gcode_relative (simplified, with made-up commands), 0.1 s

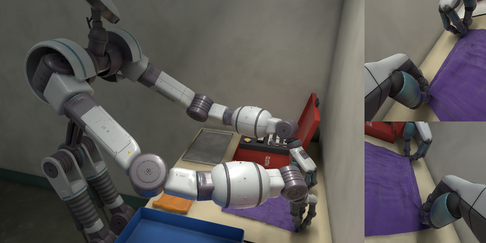R 903 -61 29, 0 -1 -100, 61 79 0, 0, tips 20 50 154, 30 62 155, 6 65 155. L 908 190 27, 0 0 -100, -83 56 0, 0, tips 21 -50 152, 30 -68 154, 6 -68 154. Base. Camera 805 -1062 802, -31 87 -38, 94 33 0

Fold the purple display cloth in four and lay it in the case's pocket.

T1 M100 (thumb) -0.1 -4.1 -0.1
T1 M100 (index) -0.1 5.8 1.7
T1 M100 (middle) 0.0 3.9 -0.2
T2 G91 G1 X0.7 Y0.0 Z0.7 A0.0 B0.0 C0.0 S9.2
T2 M100 (thumb) 0.2 5.2 0.2
T2 M100 (index) -0.4 -4.6 0.5
T2 M100 (middle) 0.0 -2.8 0.4
